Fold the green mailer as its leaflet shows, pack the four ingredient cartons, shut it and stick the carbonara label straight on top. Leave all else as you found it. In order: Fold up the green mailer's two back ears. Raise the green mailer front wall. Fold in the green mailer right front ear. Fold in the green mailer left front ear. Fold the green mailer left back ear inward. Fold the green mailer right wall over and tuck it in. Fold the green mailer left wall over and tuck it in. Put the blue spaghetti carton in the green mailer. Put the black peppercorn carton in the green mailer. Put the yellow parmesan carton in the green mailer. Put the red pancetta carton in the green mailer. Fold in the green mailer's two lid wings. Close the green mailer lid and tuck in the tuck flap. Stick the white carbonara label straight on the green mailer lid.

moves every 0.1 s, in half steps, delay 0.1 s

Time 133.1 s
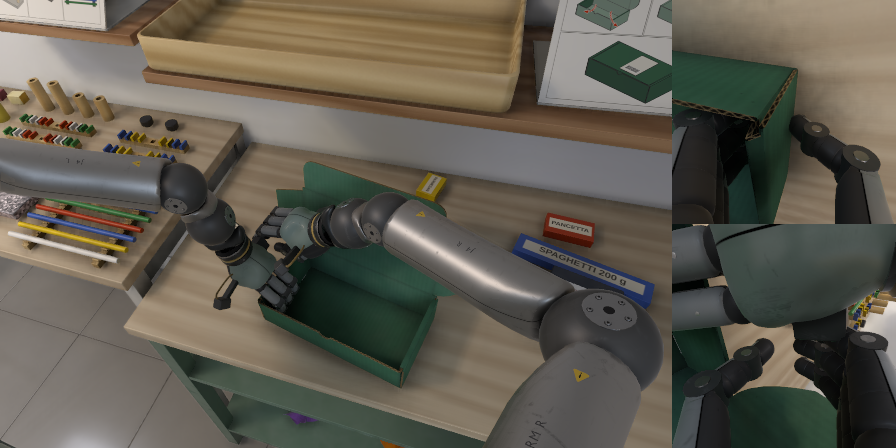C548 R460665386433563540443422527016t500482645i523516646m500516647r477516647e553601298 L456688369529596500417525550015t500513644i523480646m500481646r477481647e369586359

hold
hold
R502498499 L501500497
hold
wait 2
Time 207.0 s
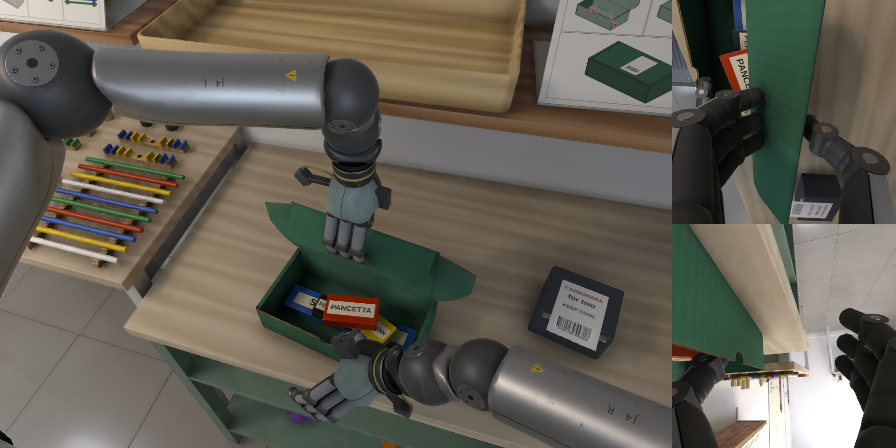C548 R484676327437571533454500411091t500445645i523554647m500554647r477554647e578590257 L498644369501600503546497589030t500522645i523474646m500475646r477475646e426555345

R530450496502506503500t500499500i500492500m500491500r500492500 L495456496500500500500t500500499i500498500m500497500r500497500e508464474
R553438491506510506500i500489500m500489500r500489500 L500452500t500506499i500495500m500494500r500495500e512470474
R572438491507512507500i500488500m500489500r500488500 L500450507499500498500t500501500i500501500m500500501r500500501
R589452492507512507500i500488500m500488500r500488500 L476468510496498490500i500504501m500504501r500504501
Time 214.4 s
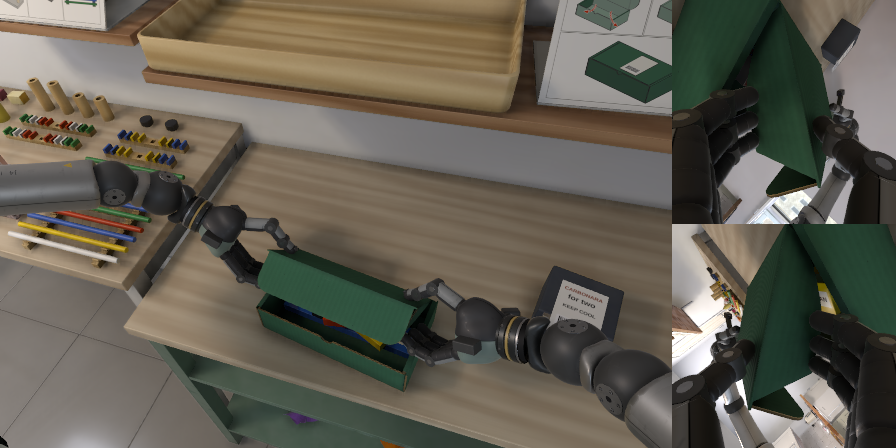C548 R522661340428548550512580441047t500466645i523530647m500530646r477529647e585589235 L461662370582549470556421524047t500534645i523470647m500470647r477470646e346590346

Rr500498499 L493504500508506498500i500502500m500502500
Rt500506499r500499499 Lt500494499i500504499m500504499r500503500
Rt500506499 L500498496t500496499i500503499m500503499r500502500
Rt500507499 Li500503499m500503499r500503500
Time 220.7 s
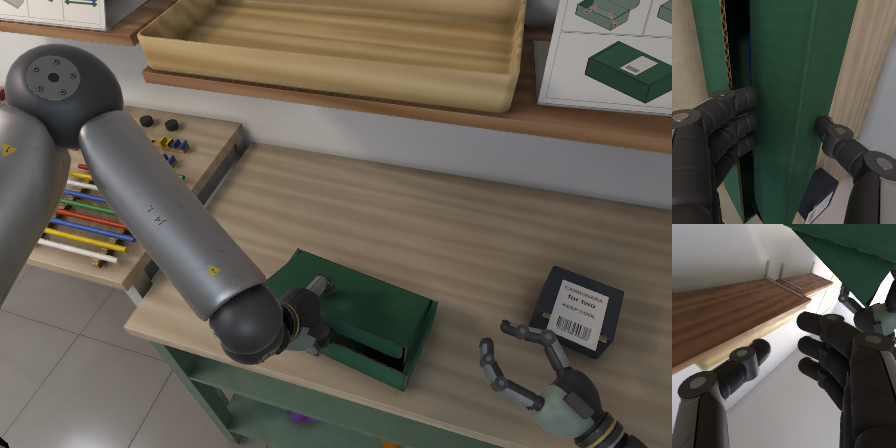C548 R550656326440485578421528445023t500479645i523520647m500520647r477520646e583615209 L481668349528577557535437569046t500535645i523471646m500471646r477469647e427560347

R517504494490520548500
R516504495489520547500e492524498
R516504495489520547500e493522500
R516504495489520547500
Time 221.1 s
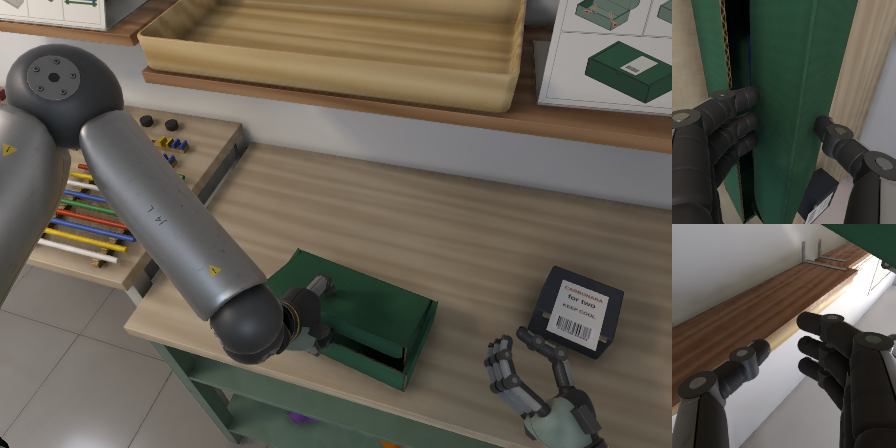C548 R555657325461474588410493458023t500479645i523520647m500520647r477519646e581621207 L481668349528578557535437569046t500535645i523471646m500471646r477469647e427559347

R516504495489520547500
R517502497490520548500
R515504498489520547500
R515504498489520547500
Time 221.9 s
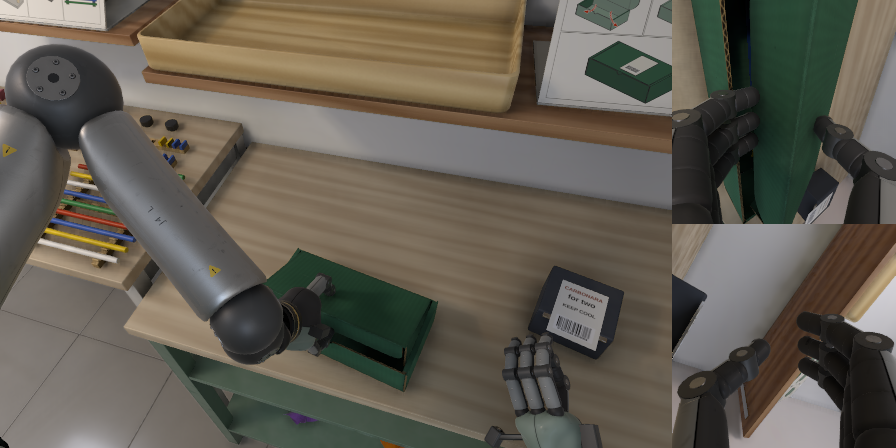C548 R564659324508479597431428490023t500479645i523520647m500520647r477519646e579626203 L481668349528577557535437569046t500535645i523471646m500471646r477469647e427560347

R516502499489520544500
R515502498488518545500
R515500498489518547500
R516500500489520547500e507484503
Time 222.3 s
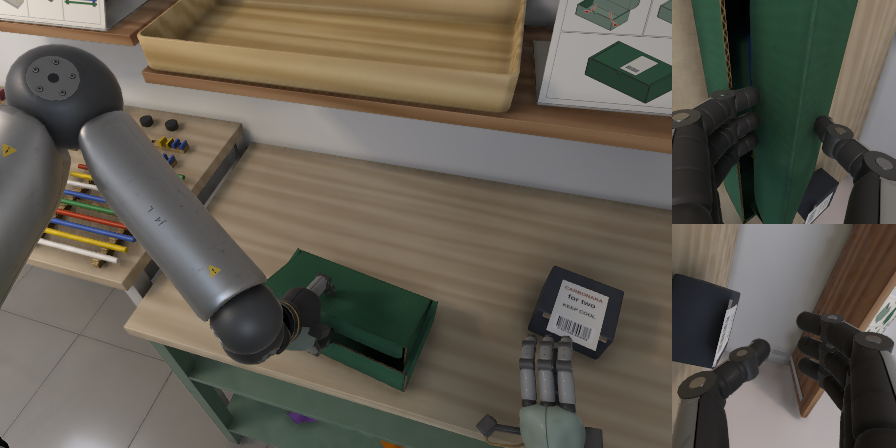C548 R569660323528493596460409505023t500479645i523520647m500520647r477519646e579625201 L481668349528577557535437569046t500535645i523471646m500471646r477469647e427560347

R518500498489520547500
R518500498489520547500
R516500500489518544500
R513498499491514536500
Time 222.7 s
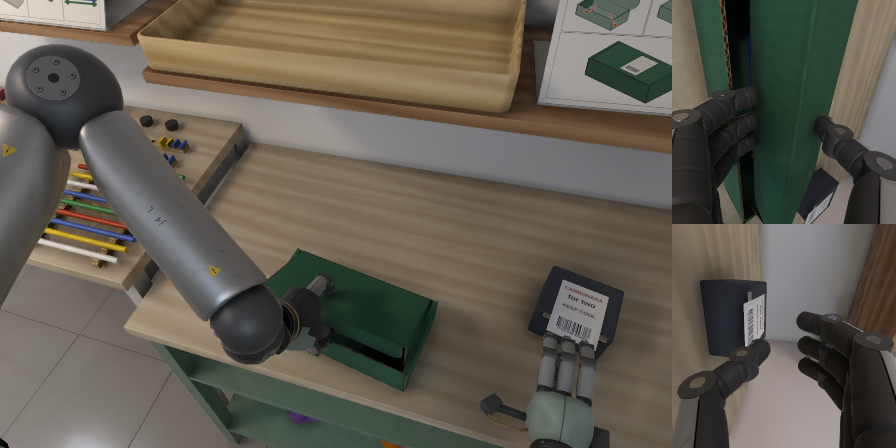C548 R573661323541513590496401516023t500479645i523520647m500520647r477519646e580621201 L481668349528577557535437569046t500535645i523471646m500471646r477469647e427560347

R511498498492512526500
hold
R500498500498502504500
hold
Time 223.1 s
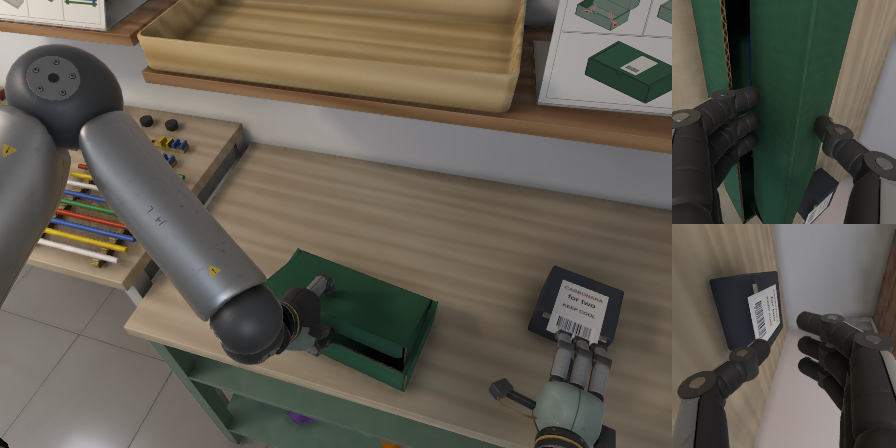C548 R576662323545524586513403520023t500479645i523520647m500520647r477519646e581617200 L481668349528577557535437569046t500535645i523471646m500471646r477469647e427560347

hold
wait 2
R496498500
R495498503
hold
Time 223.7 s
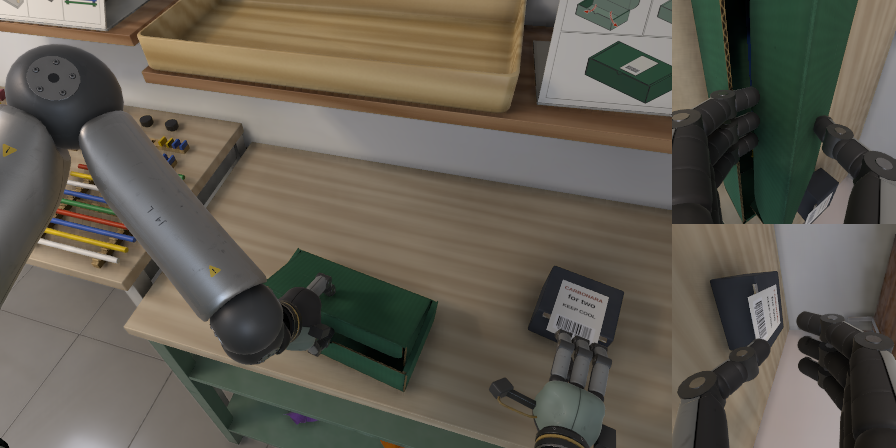C548 R576661323545524586513403520023t500479645i523520647m500520647r477519646e581617200 L481668349528577557535437569046t500535645i523471646m500471646r477469647e427560347

hold
hold
R501514502500498500500 L498506501492500502500m500497501
R506532506 L498504501484502508500
R508544509 L497502499479502508500
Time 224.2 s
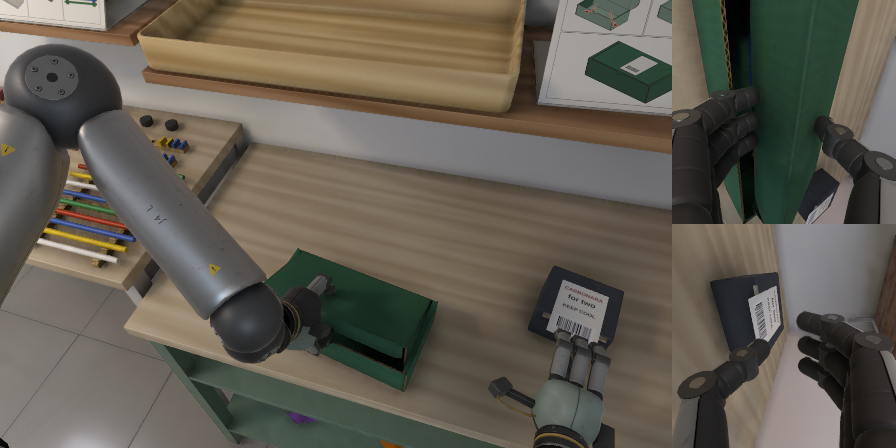C548 R576663323544524586513403520023t500479645i523520647m500520647r477519646e581618200 L481668349527579555536439570046t500535645i523471646m500471646r477469647e425560348

R512546512 L497502499480500510500t500496500m500499500
R519540523500498500500 L496502493482500509500t500499500i500501500m500501500
R524526535 L494504487482500509500t500501501r500501500
R523512538 L492504486482500509500t500501500i500501500m500501500r500500499
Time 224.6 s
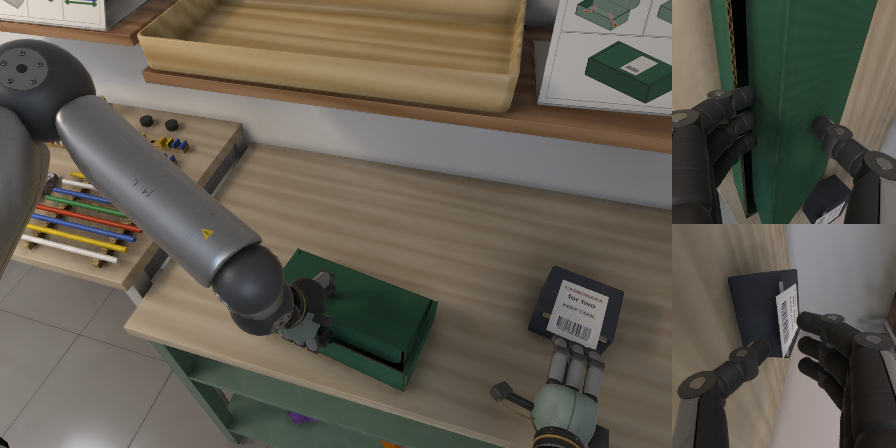C548 R579672326543524587513403521023t500479645i523520647m500520647r477519646e580622203 L481668349522587544540451578048t500534645i523468647m500468647r477469647e418559350

R517502532500498500500t500501500i500498500m500497499r500499500 L491506485480500510500i500499500m500499500r500499500
R514496527t500504500i500495500m500494499r500496500 L492508486475500513500t500499500r500498500
R510496520m500494500 L493510488469502514500i500497500m500497500r500497501e485508507
R504498510t500504500i500495500r500496500 L494510490469502514500r500498500e488510507
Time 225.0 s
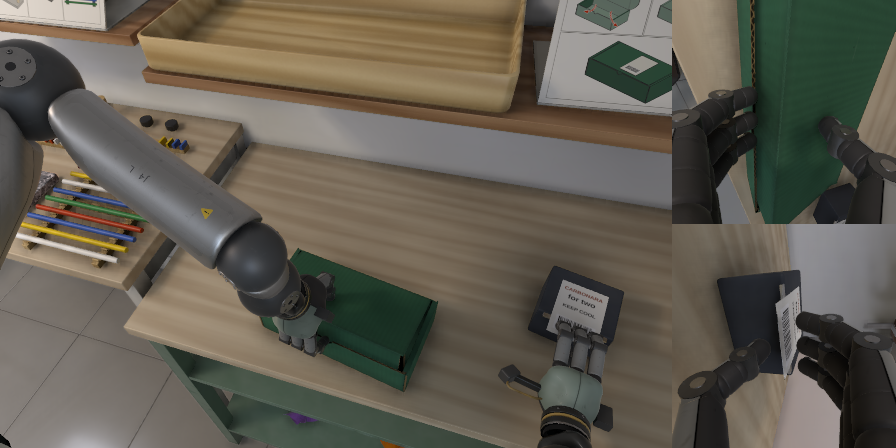C548 R584674335542524587513403521019t500480645i523517647m500517646r477518646e581624208 L480669346514595528543468585055t500541645i523469647m500469647r477468647e414560352

R499498503t500504500i500495500m500496500r500496500 L495508491471500513500t500495499
Rt500504500i500495500m500495500r500496500 L495512491475500513500t500494499
Rt500504500i500495500m500495500r500496500 L495512491478502511500t500492499
Rt500504500i500495500m500495500r500496500 L496514493t500492499
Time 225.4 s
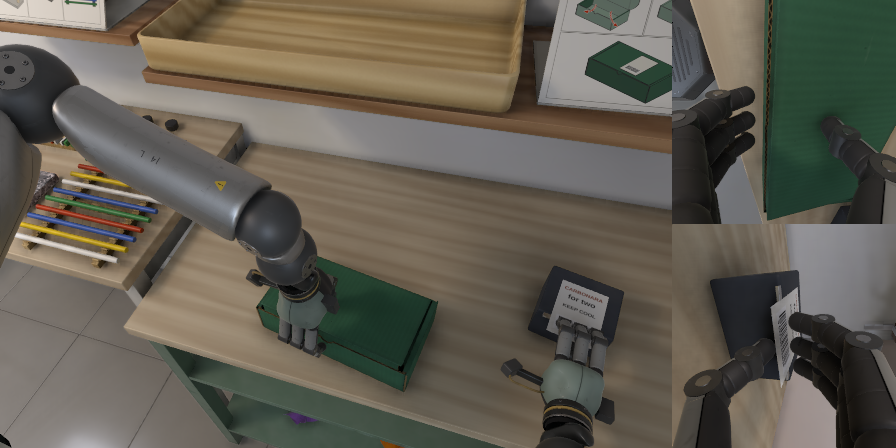C548 R585674336542524587513403521011t500484645i523512647m500512647r477514646e581624208 L479671345506599512545486589057t500542645i523467647m500467647r477466647e413562353

Rt500504500i500495500m500495500r500496500 L497514495t500492499
Rt500504500i500495500m500495500r500496500 L495512496497500502500t500492499
Rt500504500i500496500m500496500r500495500
Rt500504500i500497500r500495500
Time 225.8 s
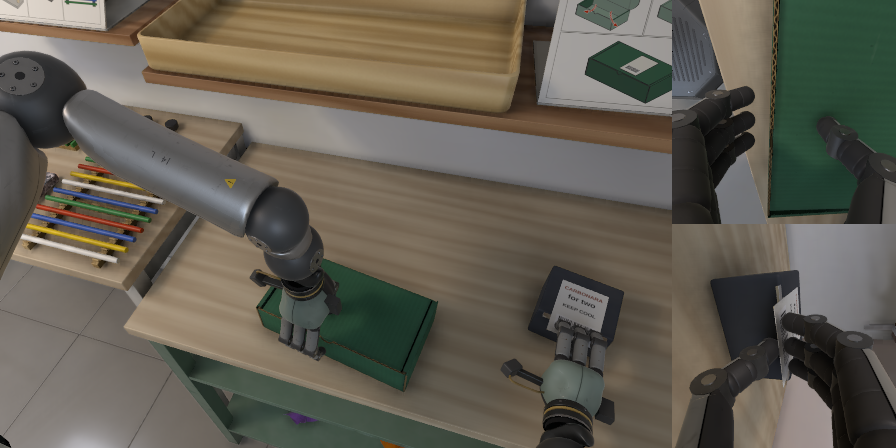C548 R585674335542524587513403521000t500489645i523506647m500506647r477509646e581624208 L479673344504600507545492589053t500538644i523467647m500467647r477466647e414564353

Rt500504500m500499499 Lt500494500
Rt500505500i500499499m500499499r500499500
R497498499t500505498i500496498m500495498r500497499
Rt500510495i500493497m500492497r500494497
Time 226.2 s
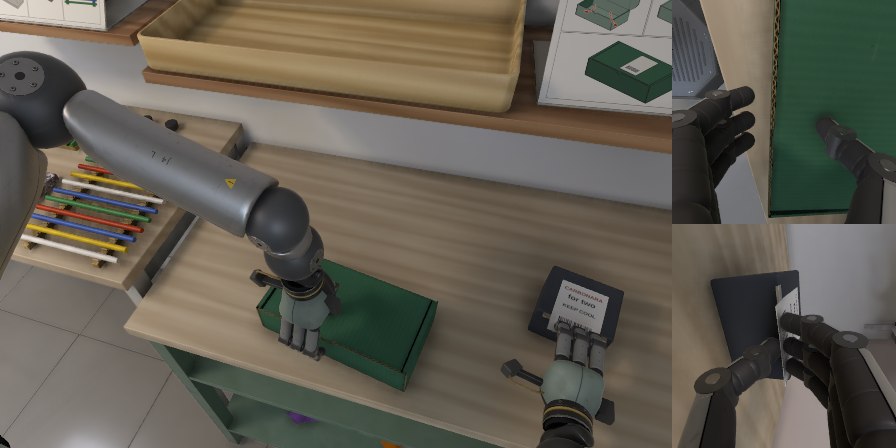C548 R585674335542524587513403521000t500490645i523506647m500507647r477507647e581624208 L479673344504600507545492589052t500537644i523467647m500467647r477466647e414564353

Rt500515491i500490495m500489495r500491495
Rt500515492i500490496m500490496
Rm500490496r500491496 Lt500496501
R495494496 L496506498
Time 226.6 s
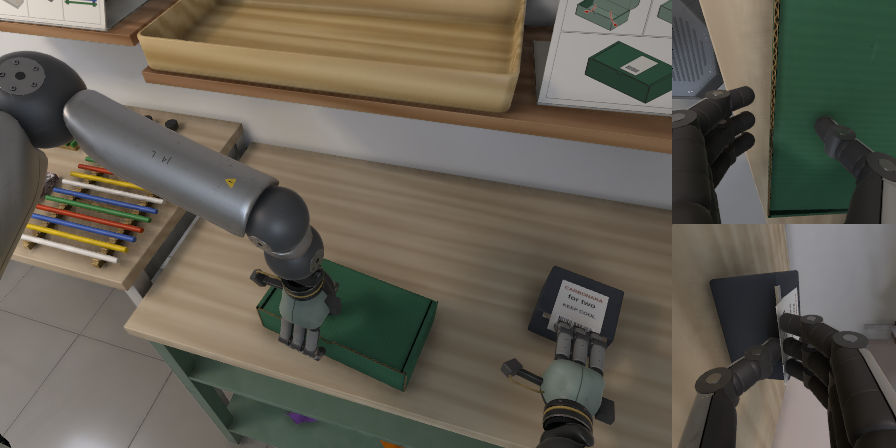C548 R585674335542524587513403520000t500491644i523505646m500505647r477506646e581624208 L479673344504600507545492589052t500536644i523467647m500467647r477466647e414564353

R494482494 L496510498
R487460482r500492497 L493512497t500497500
R478436464m500489495r500495498 L493516497t500498500
R464428452i500498499m500487494r500498500 L493518497t500499500
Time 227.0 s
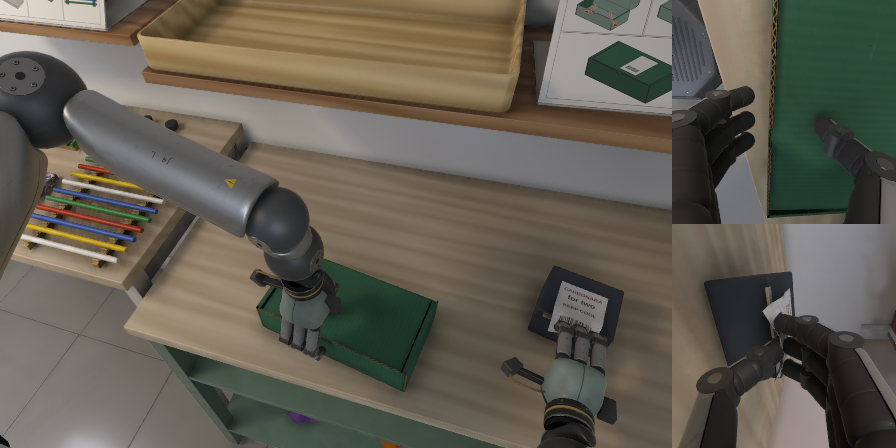C548 R583670334542524587513403521000t500494643i523500645m500506647r477501644e581622206 L479673345504600508545491589051t500535645i523467647m500467647r477466647e414564353

R443444448t500510495i500498499r500499499
R422464461500498500500e499496491
R408476491500496500500e498530527 Lt500499501
R403482517e492568559 L494508499t500496501i500503500m500503500r500503500
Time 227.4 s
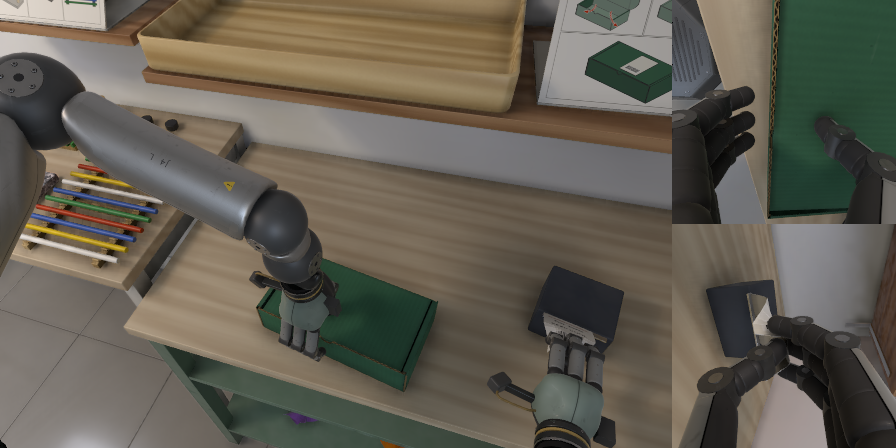C548 R572658324542525587513403521000t500494643i523496643m500507647r477498643e581616199 L479673344505599509545490589052t500536644i523467647m500467647r477466647e414564354

R400488528500498500500e481590580 L494492499494500501500t500493501i500507500m500507500r500507500
R397488535502496499500e466604594 L495468508492500498500t500490501i500510500m500510500r500510500
R396486533e444620596 L499436524492500495500t500488500i500512500m500512500r500512500
R397486530501498497500e413636584 L502428546493500493500t500488500i500512500m500512500r500512500
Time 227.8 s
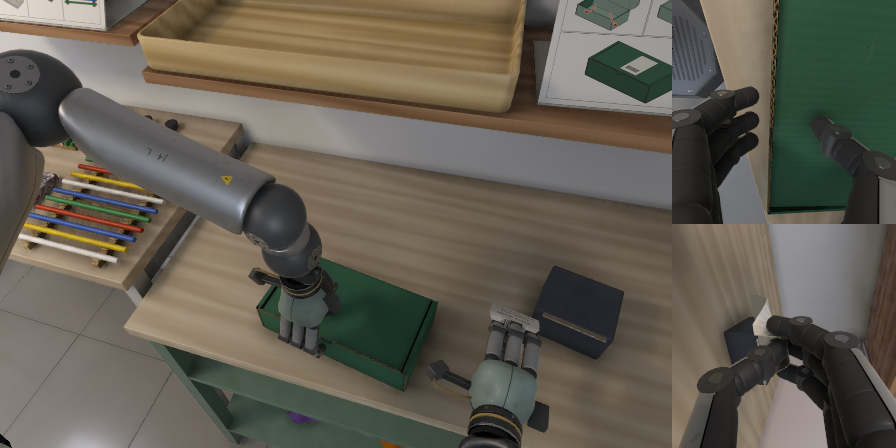C548 R548655330539524589512403521000t500494643i523496643m500507647r477498643e574640220 L479669346506600505545493589039t500530645i523474647m500474647r477473647e409561353

R398488529499498498500e380644569 L509446572495500491500t500487500i500511500m500511500r500511500
R402490532499498498500e355636554 L512468589495498491500t500496499i500502499m500502499r500502499
R404492535502498499500e339616543 L515478597496498490500t500499500i500501500m500501500r500501500
R404494538502498499500e331594534 L515484589498500492500t500498500i500502500m500502500r500503500
